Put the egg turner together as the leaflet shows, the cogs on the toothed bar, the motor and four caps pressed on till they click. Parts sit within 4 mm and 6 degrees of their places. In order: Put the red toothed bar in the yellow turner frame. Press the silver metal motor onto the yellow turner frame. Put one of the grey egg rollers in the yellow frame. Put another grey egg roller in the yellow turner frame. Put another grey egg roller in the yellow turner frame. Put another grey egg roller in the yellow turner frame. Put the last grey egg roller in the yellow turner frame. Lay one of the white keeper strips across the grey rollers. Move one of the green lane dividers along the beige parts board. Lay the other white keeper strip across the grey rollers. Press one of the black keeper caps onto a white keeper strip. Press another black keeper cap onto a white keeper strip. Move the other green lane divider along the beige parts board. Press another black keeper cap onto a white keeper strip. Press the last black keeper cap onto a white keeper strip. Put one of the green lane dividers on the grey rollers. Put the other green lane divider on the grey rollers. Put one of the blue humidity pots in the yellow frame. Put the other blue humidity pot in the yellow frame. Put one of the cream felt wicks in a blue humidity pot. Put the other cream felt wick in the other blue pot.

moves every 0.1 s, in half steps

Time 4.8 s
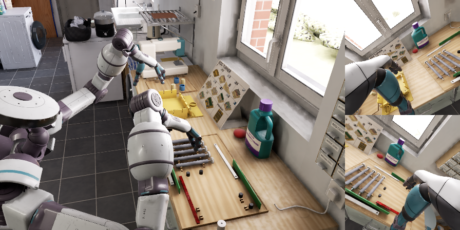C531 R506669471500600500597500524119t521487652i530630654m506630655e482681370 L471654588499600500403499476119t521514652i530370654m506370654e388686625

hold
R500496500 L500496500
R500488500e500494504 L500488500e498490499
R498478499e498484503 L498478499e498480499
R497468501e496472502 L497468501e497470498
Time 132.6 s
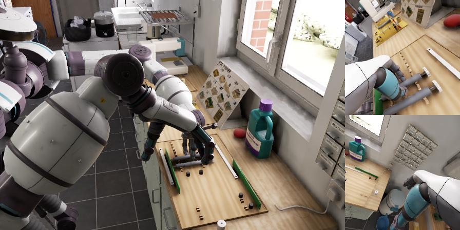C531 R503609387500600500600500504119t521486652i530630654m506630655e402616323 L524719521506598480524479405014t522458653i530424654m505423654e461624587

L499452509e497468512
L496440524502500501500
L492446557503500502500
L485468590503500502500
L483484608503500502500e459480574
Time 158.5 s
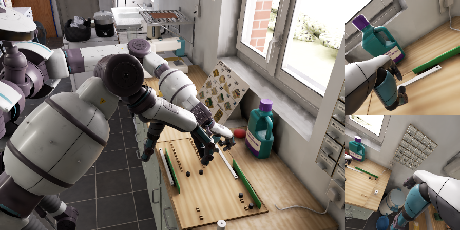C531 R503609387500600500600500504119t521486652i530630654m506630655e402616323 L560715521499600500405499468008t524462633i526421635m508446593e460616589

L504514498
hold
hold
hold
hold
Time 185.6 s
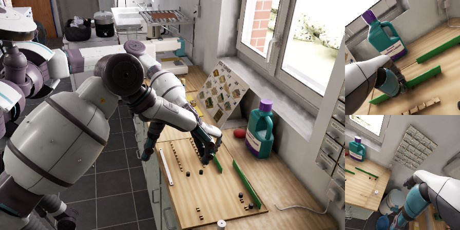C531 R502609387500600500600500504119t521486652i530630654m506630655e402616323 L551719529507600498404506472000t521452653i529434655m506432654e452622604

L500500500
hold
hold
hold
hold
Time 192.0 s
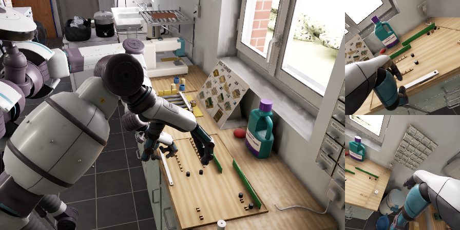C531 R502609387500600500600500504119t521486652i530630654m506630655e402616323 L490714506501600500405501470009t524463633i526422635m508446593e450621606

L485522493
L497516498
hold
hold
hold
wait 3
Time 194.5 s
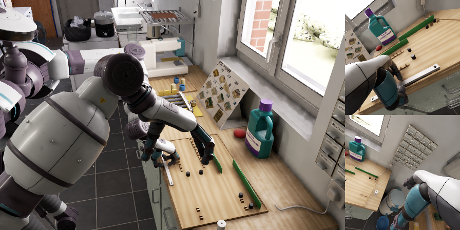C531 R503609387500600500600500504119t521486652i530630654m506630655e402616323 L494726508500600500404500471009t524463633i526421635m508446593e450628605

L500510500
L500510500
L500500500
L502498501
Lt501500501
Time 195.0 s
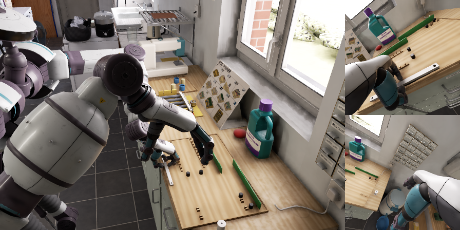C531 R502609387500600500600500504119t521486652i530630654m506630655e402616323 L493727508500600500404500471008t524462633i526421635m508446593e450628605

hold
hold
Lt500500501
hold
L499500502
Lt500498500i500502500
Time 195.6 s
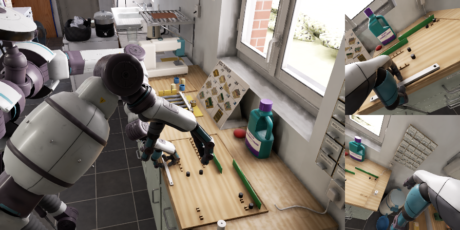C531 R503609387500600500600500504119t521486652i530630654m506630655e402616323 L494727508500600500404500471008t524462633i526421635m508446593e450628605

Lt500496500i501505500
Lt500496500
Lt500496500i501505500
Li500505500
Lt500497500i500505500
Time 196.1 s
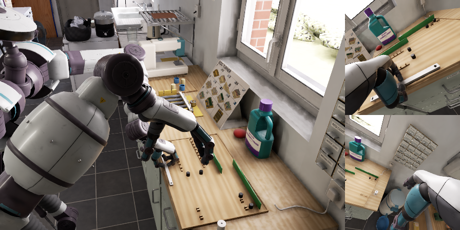C531 R503609387500600500600500504119t521486652i530630654m506630655e402616323 L494727508500600500404500471000t524458634i527428636m508446593e450628605

Lt500498498i500503498
Lm500500498
Lt501496498i501505498m501500497
Lt501495498m501500496
Li501505498m500500497
Lt500494498i501506497m500500497
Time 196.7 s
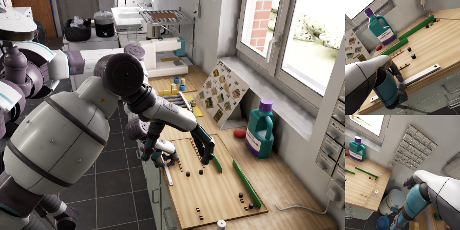C531 R503609387500600500600500504119t521486652i530630654m506630655e402616323 L494727508500600500404500471000t524457633i527428636m509446588e450628605

Lt500493498
Li501507497m500500498
hold
Lt501492497i502508496m500499498
hold
Lt501491496i502509495m500500498
hold
Lt501490495i501510494m500500498
hold
Lt501489495i502511493
hold
Lt502488495i503512493m500500499
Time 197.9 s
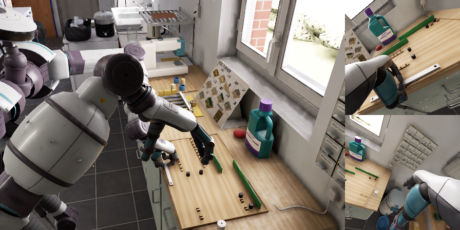C531 R502609387500600500600500504119t521486652i530630654m506630655e402616323 L493727508500600500404500471000t524457633i527428636m509445583e450628605

hold
L500498500t501487494i502513492m500500498
L500488500
L501470503t501486493i501515491m500499498
L500446512e491464518
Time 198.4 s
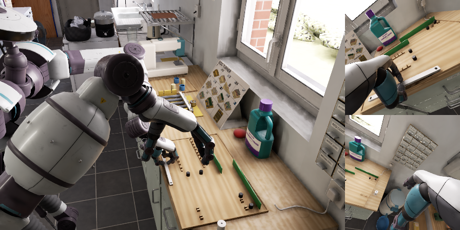C531 R503609387500600501600500504119t521486652i530630654m506630655e402616323 L494723508501600500404500471000t524457633i527428636m509444580e450627606

L495440533e479456536
L494454568501500503500t502485492m500500499e454462563
L491478599501500503500e433476585
L492484612e419478593
L488492614e414484589
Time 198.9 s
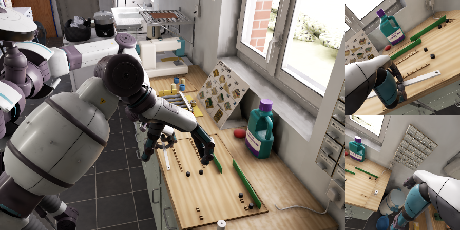C531 R503609387500600501600500504119t521486652i530630654m506630655e402617323 L491714529500600500404500471000t523457633i527428636m509444579e437619623

L491488613e408484583
L489490609e404488579
L491488611e400490571
L491490611e398490565
L489492612e398490558
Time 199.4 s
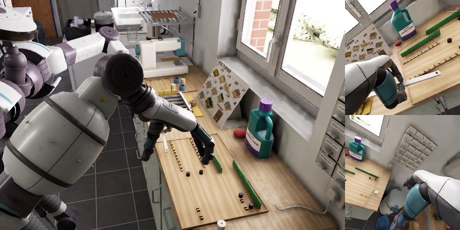C531 R503609387500600501600500504119t521486652i530630654m506630655e402616323 L489711558500600500404500471000t523457633i527428636m509444579e412615643

L489492612
L492488612500498500500
L492488612
L491488611
L489490612e404500526
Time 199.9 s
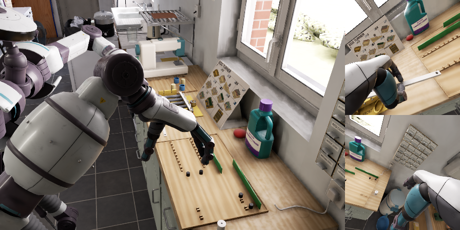C531 R503609387500600501600500504119t521486652i530630654m506630655e402617323 L486708587499600500405499470000t523457633i527428636m509444579e384616654

L489490612
L492490612
L491492611
L492490612
L489490612
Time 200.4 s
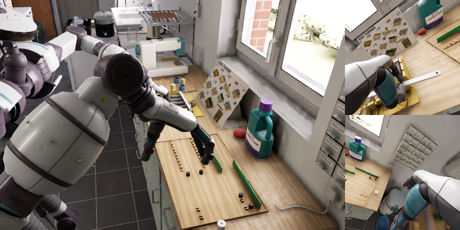C531 R503609387500600501600500504119t521486652i530630654m506630655e402617323 L484706616499600500405499470000t523457633i527428636m509444579e362618659

L489488612
L491488611
L490496603
L492510586
L496522562
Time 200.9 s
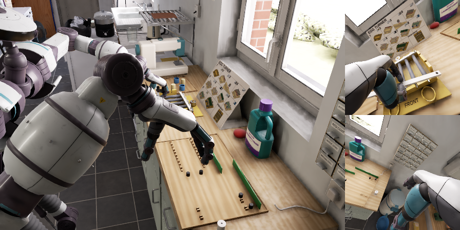C531 R502609387500600501600500504119t521486652i530630654m506630655e402617323 L481706642500600499405499470000t523457633i527428636m509444579e349619659

L499526531
L499524509
L500512500503498499500t504485493i503516491
hold
hold
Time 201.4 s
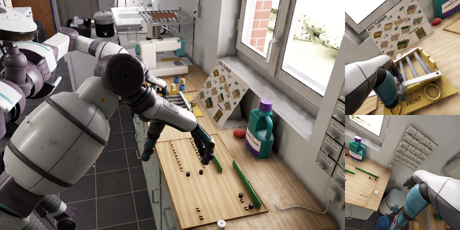C531 R503609387500600500600500504119t521486652i530630654m506630655e402617323 L481710644500600500405500470000t523457634i527429636m509444579e349619659

L500500500
hold
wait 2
L501490498
L501476498
L503458488
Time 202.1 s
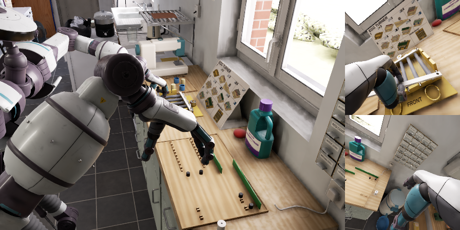C531 R503609387500600500600500504119t521486652i530630654m506630655e402617323 L481706644500600501405500470000t523457634i527429636m509444579e348619659

L505450470497498501500
L512466437
L518492409497498501500
L522508393
L522510393497500501500
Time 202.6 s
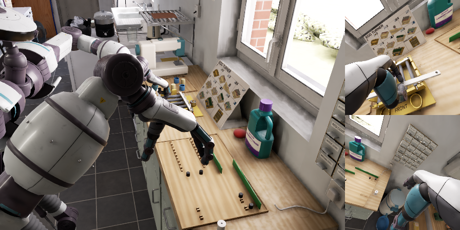C531 R503609387500600500600500504119t521486652i530630654m506630655e402617323 L485702624500600498405499468000t524457634i527429636m509444579e355618659

L519512393496500500500e569490497
L519512393e574484493
L520508392497498498500e580482490
L519514389496498500500
L519514393
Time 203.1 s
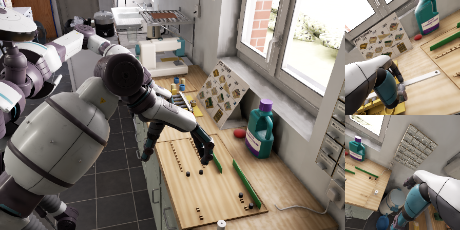C531 R502609387500600500600500504119t521486652i530630654m506630655e402617323 L490705596501600495406499467000t524457634i527429636m509444579e374615657

L522510393496500500500
L519512393e595490471
L519512393496500500500
L519510393496498500500
L519514393e596504458
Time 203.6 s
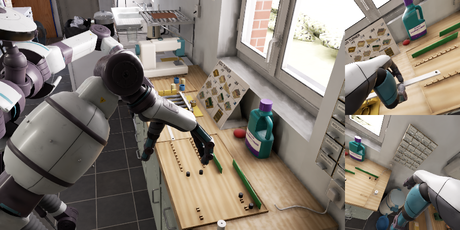C531 R502609387500600500600500504119t521486652i530630654m506630655e402616323 L495708568501600492406498466000t524457634i527429636m509444579e398614649

L522512393498498499500e598502451
L522510393497500498500e598500444
L519512393496500500500
L518512395496498500500
L519508393e587512432
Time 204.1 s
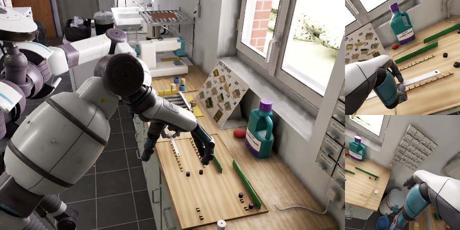C531 R503609387500600500600500504119t521486652i530630654m506630655e402617323 L501711541502599489407498465000t524457634i527429636m509444579e423616635

L519512393e585510427
L520510392497500498500e580512423
L519514393496498500500e576516423
L519512393496498500500e571518420
L521510394e566518416
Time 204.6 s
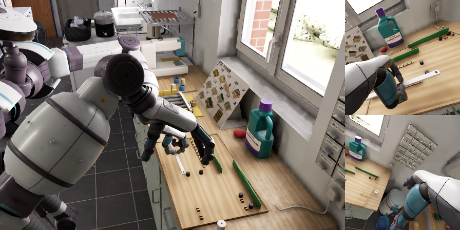C531 R503609387500600500600500504119t521486652i530630654m506630655e402616323 L506714513502599487407497464000t524457634i527429636m509444579e444619615

L521508394497498498500e563520414
L516512394e557522411
L519512393497498498500e553522410
L521508397e546518411
L514522412497500498500e537526421
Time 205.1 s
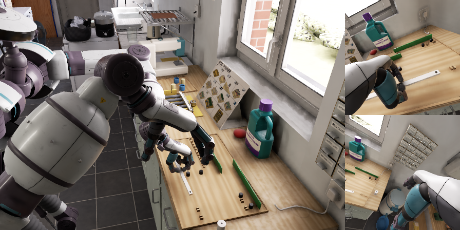C531 R503609387500600500600500504119t521486652i530630654m506630655e402616323 L511717485503599485407497463000t524457634i527429636m509444579e458624592

L512524429497500498500e526526438
L506526461e512522463
L501524487
L500514500
hold
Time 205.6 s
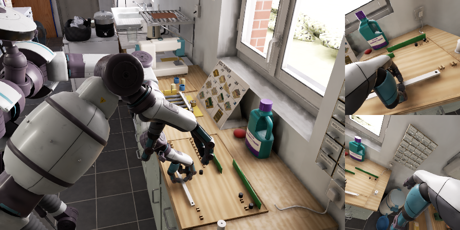C531 R503609387500600500600500504119t521486652i530630654m506630655e402616323 L513723478504599483407497462000t524457634i527429636m509444579e462629583

hold
hold
hold
hold
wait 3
L500502500499500502500
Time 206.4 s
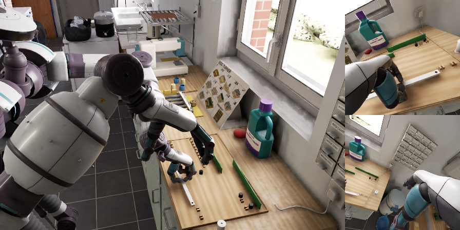C531 R503609387500600500600500504119t521486652i530630654m506630655e402616323 L513723478504599483407497463000t524457634i527429636m509444579e462630583

L501502503499502502500
L501502503
L499500502497502501500
L498502499497502501500
L500502500497504501500
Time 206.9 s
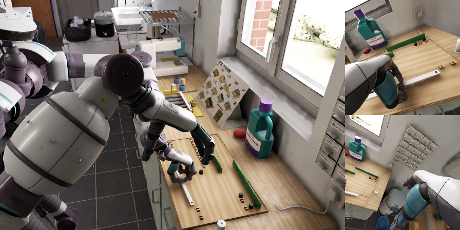C531 R503609387500600500600500504119t521486652i530630654m506630655e402616323 L512723478502598482407496464000t524457634i527429636m509444579e461630584

L500502500
L501502503497502501500
L499502502496502500500
L499502502496504500500
L499502502
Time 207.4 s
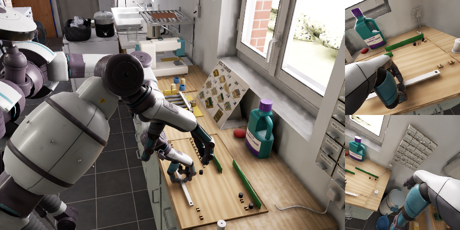C531 R503609387500600500600500504119t521486652i530630654m506630655e402616323 L512724479502598479406495467000t524457634i527429636m509444579e460631587

L500504500497502501500
L500506500
L500510500500502500500
L500510500
L500512500
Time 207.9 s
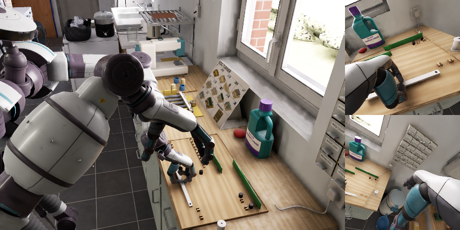C531 R503609387500600500600500504119t521486652i530630654m506630655e402616323 L512726479501598478405494468000t524457634i527429636m509444579e459632587

L500512500e502502497
L500512500
L500500500
hold
hold
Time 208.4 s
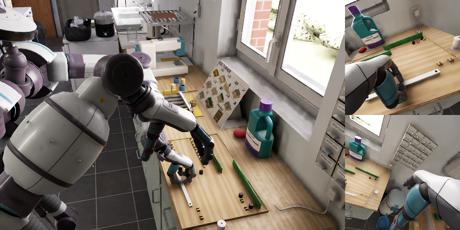C531 R502609387500600500600500504119t521486652i530630654m506630655e402617323 L512726479501598478405494468000t524457634i527429636m509444579e460632587

hold
hold
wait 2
L500500500t502488494i502512493
Lt501496498i501504498
Lt500501500i500499500
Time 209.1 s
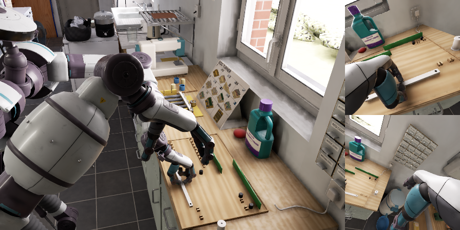C531 R503609387500600500600500504119t521486652i530630654m506630655e402616323 L512726479501598478405494468000t524457634i527429636m509444579e460632587

hold
Lt500502500i500499500
Li500498500
Lt500503500i499495500m500501503
Lt500506499i499493499m500501508
Lt500508500i499491499m500502509
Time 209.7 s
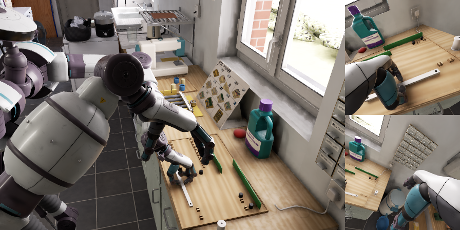C531 R503609387500600500600500504119t521486652i530630654m506630655e402616323 L512726479501598478405494468008t524462633i526422636m509446584e460632587

Lt500505500m500501509
Lm500500506
hold
Lm500499502
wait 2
L500492500
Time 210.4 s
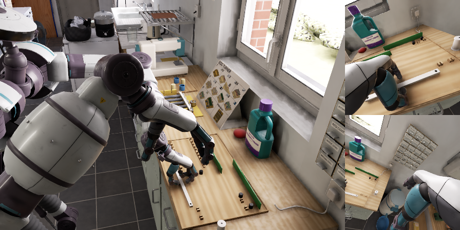C531 R503609387500600500600500504119t521486652i530630654m506630655e402616323 L512726479501598478405494468014t524466634i526417635m509445593e460632587

L500482500t500498500i500502500
L497470501503500499500t500499500i500501500
L492464497507500500500t500496499i500504499m500500499
L485466493516502501500t500500499i500501500m500500501
L480476490524502504500
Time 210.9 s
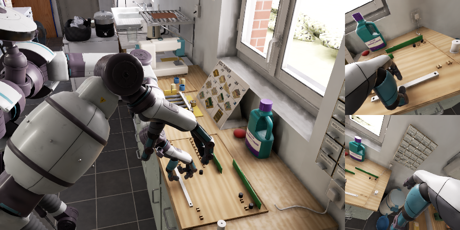C531 R502609387500600500600500504119t521486652i530630654m506630655e402616323 L511719479502599483405496469010t524463633i526420635m509445592e461628586

L479484489525502502500t501495498i501505498m500500498
L482488491521502501500t500500501i500501500m499500500
L487494494516502501500t500500501i500501500
L494496498511500502500t500496499i501504499m500500498e508484477
L497500501t499500500i500499501m500500501
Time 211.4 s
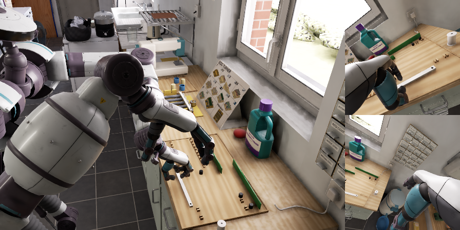C531 R503609387500600500600500504119t521486652i530630654m506630655e402616323 L507717477500600499405500470008t524462633i527423634m508446592e465623577

Lm500500501
Lt500502501
hold
hold
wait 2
L508506503
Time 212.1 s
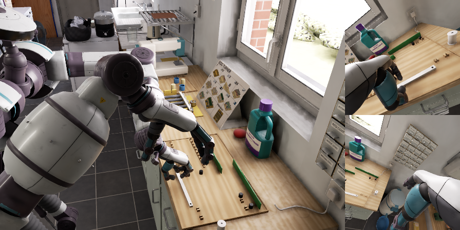C531 R503609387500600500600500504119t521486652i530630654m506630655e402616323 L507717477500600500405500469008t524462633i526421635m508446593e465623576

L517516504501498498500
L526528505
L527534503500498500500
L519530503498498499500
L508524503e500510496
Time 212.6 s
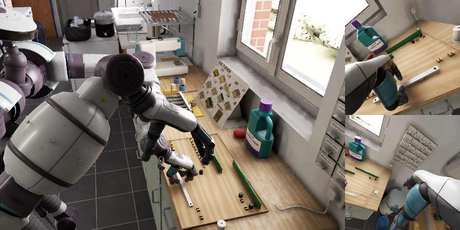C531 R503609387500600500600500504119t521486652i530630654m506630655e402616323 L512724478500600500405500468008t524462633i526421635m508446593e465627575

L502514501
L500504500
hold
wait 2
L500502500
L500504500
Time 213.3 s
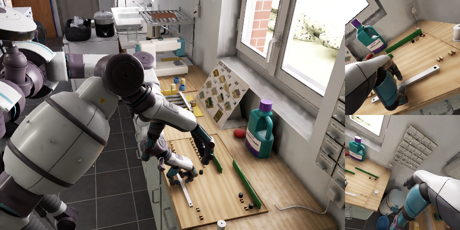C531 R503609387500600500600500504119t521486652i530630654m506630655e402616323 L512725478500600500405500468008t524462633i526421635m508446593e465627575

L500506500
L500506500
L500506500
L500508500
L500510500
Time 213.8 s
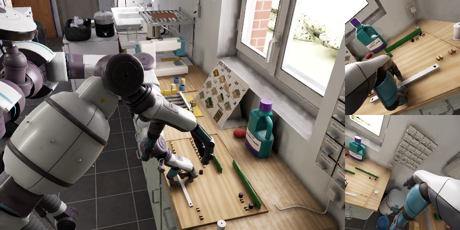C531 R503609387500600500600500504119t521486652i530630654m506630655e402616323 L512727478500600500405500468008t524462633i526421635m508446593e465629574

L500510500
L500510500
L500510500
L500500500
hold
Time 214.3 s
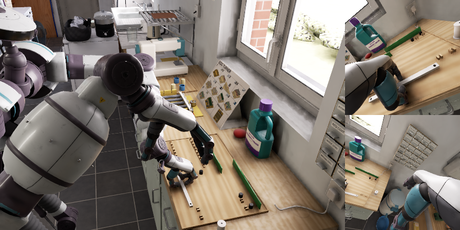C531 R502609387500600500600500504119t521486652i530630654m506630655e402616323 L512728478501600500405501468008t524462633i526421635m508446593e465630574

Li499500501
hold
hold
hold
L499500502502498501500
Lt500498500i500502500
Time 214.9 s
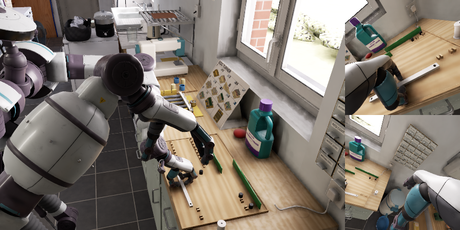C531 R503609387500600500600500504119t521486652i530630654m506630655e402616323 L512728478500600500406500467008t524462633i526422636m508446593e465630574

Lt500495500i501505500
L500500500
Li501505500
Lt500497500i500505500
Lt500500499i500503499m500500499
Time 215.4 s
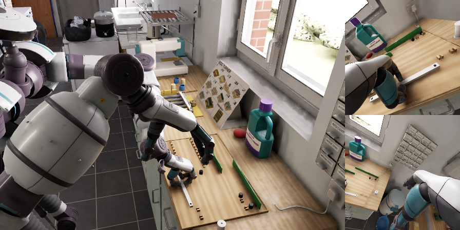C531 R503609387500600500600500504119t521486652i530630654m506630655e402616323 L512728479500600500406500467001t524458634i527427636m508446593e465630574

Lt501494496i501507496m500500496
Lt502488493i503512492
Lt502487494m501500496
Lt501486494i502514493m501500496
Lm500500496
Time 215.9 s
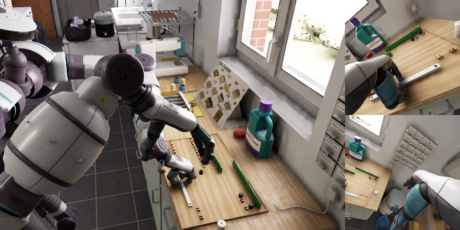C531 R503609387500600500600500504119t521486652i530630654m506630655e402616323 L512728479500600500406500467000t524457632i527428635m509445587e465630574

Lt502486494m500500496
Li503514492m500500496
L500498500
L500488500m500500496
L501476503
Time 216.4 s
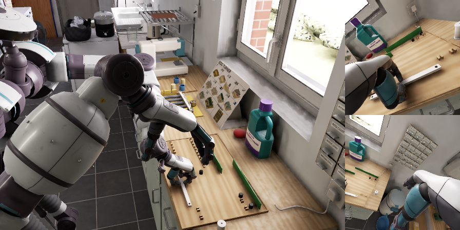C531 R503609387500600500600500504119t521486652i530630654m506630655e402616323 L512726479500600500406500467000t524457632i527428636m509445581e465629574

L499454509
L496440521m500499498e493460529
L491448554e483458556
L484470587e470468583
L480488608501500503500e459480600
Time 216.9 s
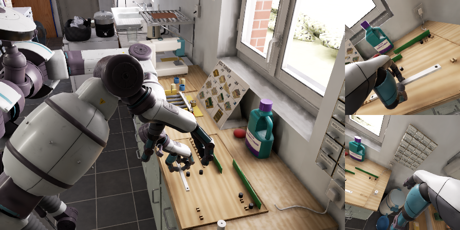C531 R503609386500600501600500504119t521486652i530630654m506630655e401616323 L510715492500600500406500467000t524457632i527428636m509444578e461621586

L481490611e452482600
L482492610e446482598
L478494607e442484598
L478492607e437484595
L478492607e431484591
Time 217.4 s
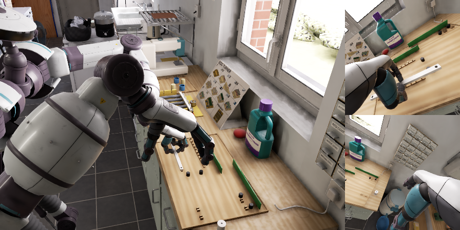C531 R503609387500600501600500504119t521486652i530630654m506630655e402616323 L504713520500600500406500467000t524457632i527428636m509444578e447617611

L480490608500502500500e424486589
L480494608e420488587
L482492610e416488582
L480492608e412490577
L480490608e407494571
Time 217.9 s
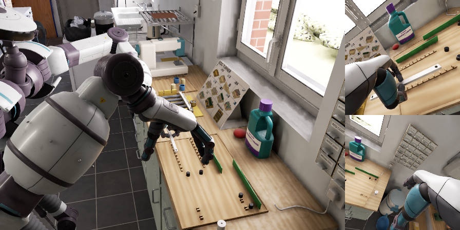C531 R503609387501600501600499504119t521486652i530630654m506630655e402616323 L499711548500600500405500468000t524457632i527428636m509444578e426614633

L478492607501500503500e404494567
L480492608e403494561
L482492610e401498558
L480492608e396500554
L480490608e396502547
